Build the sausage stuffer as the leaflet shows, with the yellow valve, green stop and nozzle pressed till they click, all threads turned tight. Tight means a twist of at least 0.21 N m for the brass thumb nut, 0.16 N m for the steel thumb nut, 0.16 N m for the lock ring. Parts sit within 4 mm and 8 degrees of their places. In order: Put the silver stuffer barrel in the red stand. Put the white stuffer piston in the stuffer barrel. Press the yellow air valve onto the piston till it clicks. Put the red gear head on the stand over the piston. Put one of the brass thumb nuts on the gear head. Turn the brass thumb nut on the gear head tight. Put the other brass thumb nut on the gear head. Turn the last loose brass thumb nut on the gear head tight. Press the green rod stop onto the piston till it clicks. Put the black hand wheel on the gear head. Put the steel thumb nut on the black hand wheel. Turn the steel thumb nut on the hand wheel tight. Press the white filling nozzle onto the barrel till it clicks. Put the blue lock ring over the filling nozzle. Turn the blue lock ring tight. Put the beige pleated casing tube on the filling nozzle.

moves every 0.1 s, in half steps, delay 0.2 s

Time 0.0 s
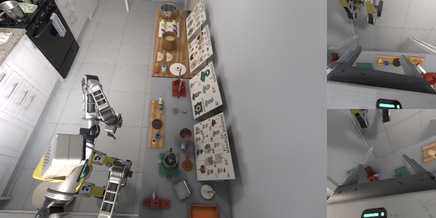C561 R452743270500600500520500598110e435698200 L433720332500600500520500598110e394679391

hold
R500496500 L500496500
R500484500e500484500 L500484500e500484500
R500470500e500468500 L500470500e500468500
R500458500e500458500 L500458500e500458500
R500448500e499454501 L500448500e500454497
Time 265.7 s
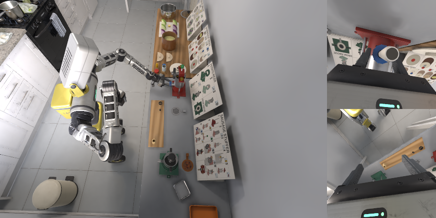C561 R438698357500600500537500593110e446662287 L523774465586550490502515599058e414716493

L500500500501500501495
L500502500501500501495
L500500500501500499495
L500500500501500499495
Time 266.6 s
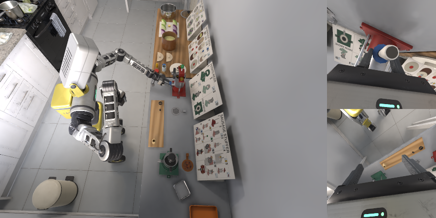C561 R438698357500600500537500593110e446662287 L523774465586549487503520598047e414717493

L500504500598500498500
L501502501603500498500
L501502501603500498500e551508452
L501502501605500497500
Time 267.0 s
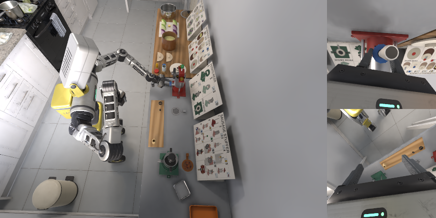C561 R438698357500600500537500593110e446662287 L523774465587548511503473596047e419715490

L500502503605500497500
L500500503600500498500e539528438
L501500501568500498500
L501500501527500498500
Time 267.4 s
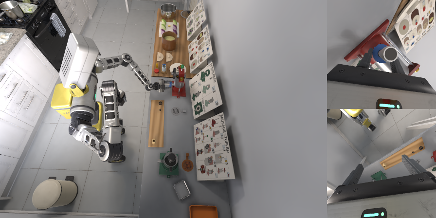C561 R438698357500600500537500593110e446662287 L523774465588521543502409541047e430720476

hold
hold
L500500500501500499511
hold
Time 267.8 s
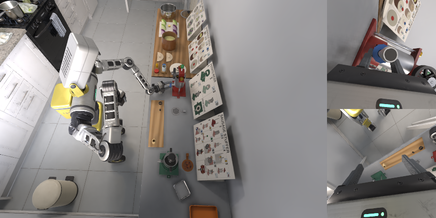C561 R438698357500600500537500593110e446662287 L523774465588511546501402521047e431721474

hold
L500500500
L500500500496500499500
L501502501465500500500
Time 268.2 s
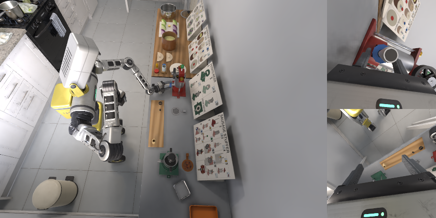C561 R438698357500600500537500593110e446662287 L523774466588511546501402520058e431721474

L500502503424500502500
L500500500401500503500e464470559
L500500497395500503500
L500500497398500503500
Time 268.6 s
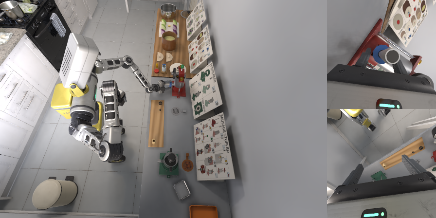C561 R438698357500600500537500593110e446662287 L523774466588524542501412547058e428719479

L499500499398502503500e455488545
L500502497397502502500
L501500499400502502500
L500500500432502502500
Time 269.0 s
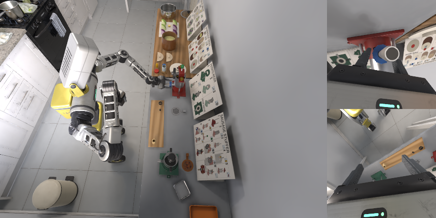C561 R438698357500600500537500593110e446662287 L523774465587549508503480598058e417716491

L499498501473500499495
hold
L500502500501500501495
hold
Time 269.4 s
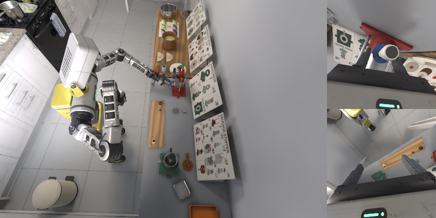C561 R438698357500600500537500593110e446662287 L523774465586549487503521598054e414717493

L500500500500502500495
hold
L500500500503500500495
L500502500537500499500
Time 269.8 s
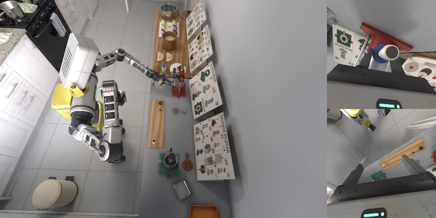C561 R438698357500600500537500593110e446662287 L523774465586549487503521598048e414716493

L500502500576500498495e525490485
L500502500596500497500
L500502500600500498500
L501502501603500498500e548508455
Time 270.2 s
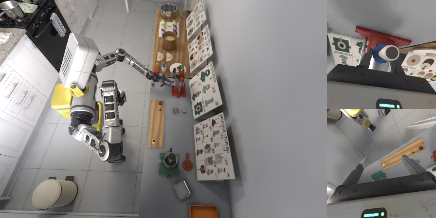C561 R438698357500600500537500593110e446662287 L523774465587550501503493600047e416715492

L501502501603500498500
L500500503602500497500
L501500501599500497500e539526438
L500500500568498498500
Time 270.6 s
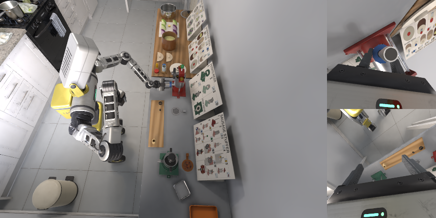C561 R438698357500600500537500593110e446662287 L523774465588533535502425566047e426717483

L500500500
L500500500504500498500
L500500500501500499504
L500500500501500499511
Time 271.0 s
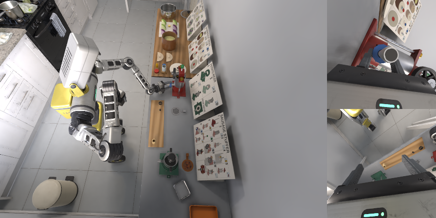C561 R438698357500600500537500593110e446662287 L524774466588512546501403523047e431721474

hold
hold
hold
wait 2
L500500500496500499500
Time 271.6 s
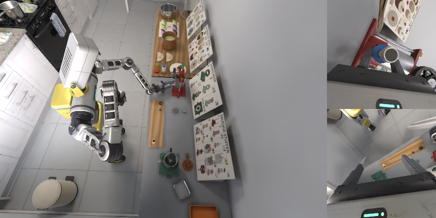C561 R438698357500600500537500593110e446662287 L524774466588512547501403523058e431721474

L500502500463500501500
L499502501424500502500e475476547
L501500501402500502500
L501500499397500502500
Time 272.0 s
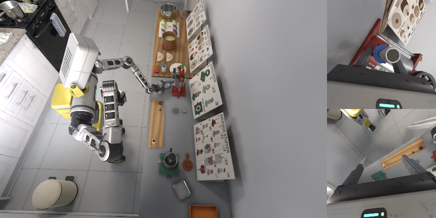C561 R438698357500600500537500593110e446662287 L524774465588521543501409541058e430720476

L500500497397502502500e453482552
L499500499397502502500
L500500500397502505500
L500500500400502504500
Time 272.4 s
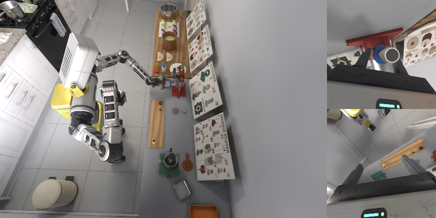C561 R438698357500600500537500593110e446662287 L524774465587548511502473596058e419715490

L500498500434500501500
L499500499473500499495
L500500497
L500500500500502500495
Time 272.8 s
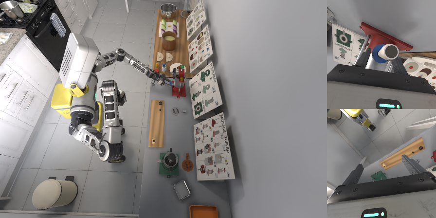C561 R438698357500600500537500593110e446662287 L523774465586549486503523597058e414716493

L500502500503500500495
L500502500503500500495
L500500500500500500495
hold
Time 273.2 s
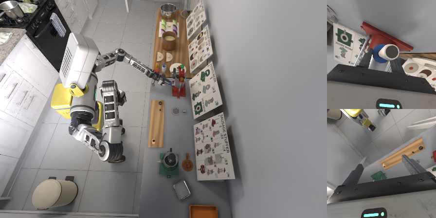C561 R438698357500600500537500593110e446662287 L523774465586549486503523597048e414717493

L500500500500500500495
L500500500503500500504
L500502500523500499500
L500502500548500499500e518488492
L500502500561500500500
